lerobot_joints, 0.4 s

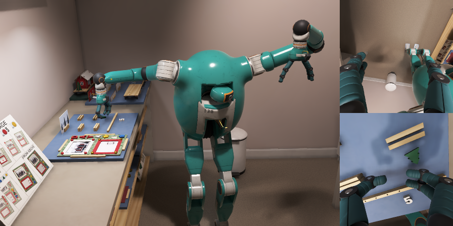R joints -57 18 73 104 -104 94 -38, -188 -609 48, -1 0 -100, -89 46 1, 37, tips 0 -28 129, 12 26 130, -12 26 131. L joints -53 107 107 123 -55 109 -41, 268 348 335, 0 0 -100, 0 -100 0, 126, tips 0 75 145, 12 -74 147, -12 -74 147. Torso joints 445. Base. Camera 1666 -434 745, -93 11 -35, 13 99 -3
{"right_j1.pos": -56.8, "right_j2.pos": 18.1, "right_j3.pos": 72.6, "right_j4.pos": 104.0, "right_j5.pos": -104.4, "right_j6.pos": 93.5, "right_j7.pos": -38.3, "right_grip.pos": 29, "right_thumb_x.pos": 0.0, "right_thumb_y.pos": -27.7, "right_thumb_z.pos": 129.5, "right_index_x.pos": 11.5, "right_index_y.pos": 26.4, "right_index_z.pos": 130.5, "right_middle_x.pos": -11.5, "right_middle_y.pos": 26.1, "right_middle_z.pos": 130.6, "left_j1.pos": -53.3, "left_j2.pos": 106.7, "left_j3.pos": 107.4, "left_j4.pos": 123.3, "left_j5.pos": -54.9, "left_j6.pos": 108.6, "left_j7.pos": -40.6, "left_grip.pos": 100, "left_thumb_x.pos": 0.0, "left_thumb_y.pos": 75.1, "left_thumb_z.pos": 145.5, "left_index_x.pos": 11.5, "left_index_y.pos": -74.1, "left_index_z.pos": 146.5, "left_middle_x.pos": -11.5, "left_middle_y.pos": -74.1, "left_middle_z.pos": 146.5, "t1.pos": 445.0, "forward.pos": 0.0, "left.pos": 0.0, "turn_left.pos": 0.0}

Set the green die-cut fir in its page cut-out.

{"right_j1.pos": -56.1, "right_j2.pos": 19.1, "right_j3.pos": 75.2, "right_j4.pos": 93.5, "right_j5.pos": -105.3, "right_j6.pos": 93.5, "right_j7.pos": -53.8, "right_grip.pos": 29, "right_thumb_x.pos": 0.0, "right_thumb_y.pos": -27.9, "right_thumb_z.pos": 129.5, "right_index_x.pos": 11.5, "right_index_y.pos": 26.6, "right_index_z.pos": 130.4, "right_middle_x.pos": -11.5, "right_middle_y.pos": 26.2, "right_middle_z.pos": 130.5, "left_j1.pos": -53.3, "left_j2.pos": 106.7, "left_j3.pos": 107.5, "left_j4.pos": 123.3, "left_j5.pos": -54.8, "left_j6.pos": 108.7, "left_j7.pos": -40.6, "left_grip.pos": 100, "left_thumb_x.pos": 0.0, "left_thumb_y.pos": 75.1, "left_thumb_z.pos": 145.5, "left_index_x.pos": 11.5, "left_index_y.pos": -74.1, "left_index_z.pos": 146.5, "left_middle_x.pos": -11.5, "left_middle_y.pos": -74.1, "left_middle_z.pos": 146.5, "t1.pos": 444.7, "forward.pos": 0.0, "left.pos": 0.0, "turn_left.pos": 0.0}
